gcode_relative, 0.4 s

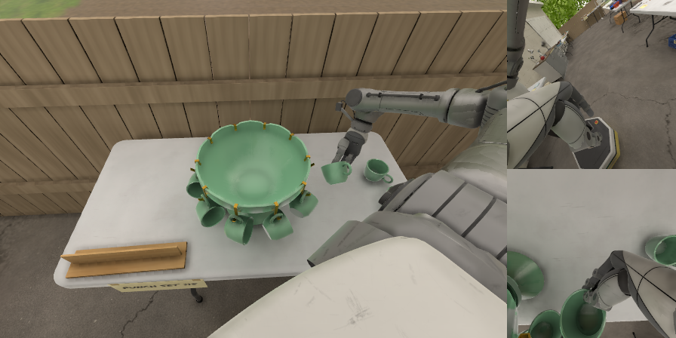R 343 -566 126, -25 89 -38, 5 -39 -92, 0, tips 17 42 134, 26 54 136, 6 59 134, -11 46 60. L 484 298 353, 0 0 -100, 93 -37 0, 21, tips 14 -25 134, 16 -76 135, 7 -47 80, -11 -43 71. Base. Head -38 50. Camera 115 -49 726, 50 -39 -77, -61 -79 0

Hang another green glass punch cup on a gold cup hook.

T1 G91 G1 X13.8 Y20.4 Z-2.6 A-1.3 B12.7 C-5.8 S0.4
T1 M100 (thumb) -1.0 0.2 -0.1
T2 G91 G1 X0.0 Y0.0 Z0.0 A0.0 B0.0 C0.0 S20.2
